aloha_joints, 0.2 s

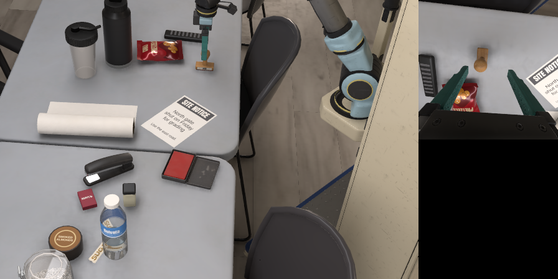R joints 55 29 -22 102 13 51 -38, 323 -624 96, 0 0 -100, 71 71 0, 80. Torso joints 522. Camera 1534 641 1371, -51 -51 -69, -74 67 5
[0.966, 0.512, -0.379, 1.786, 0.230, 0.891, -0.664, 1.00, 0.522]

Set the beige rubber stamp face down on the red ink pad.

[1.003, 0.564, -0.367, 1.791, 0.253, 0.831, -0.695, 1.00, 0.522]
